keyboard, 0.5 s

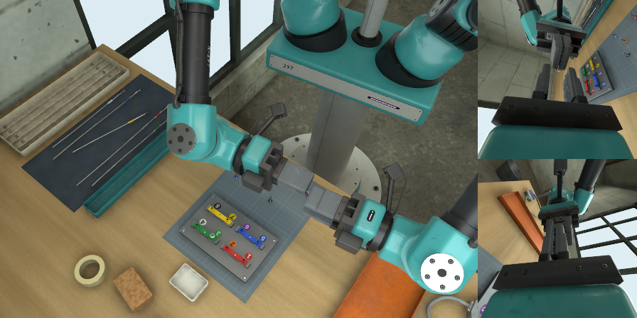R 106 597 355, 87 1 -48, -8 -99 -15, 1. L 121 601 319, -88 0 48, 8 99 15, 26. Camera 1630, 0 83 56, 100 0 0

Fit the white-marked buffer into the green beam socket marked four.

R> x1 L> a3 w2 x26
